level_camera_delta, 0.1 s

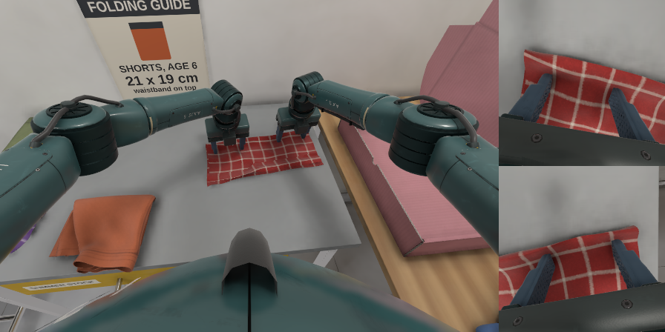R 131 518 560, -4 97 24, 98 -1 20, 70. L -63 518 510, -5 98 21, 98 0 21, 69. Base. Head 0 50. Camera 1313, 0 76 64, 100 0 0

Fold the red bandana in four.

R499501503501501500500 L499501502500500500499 B500500500
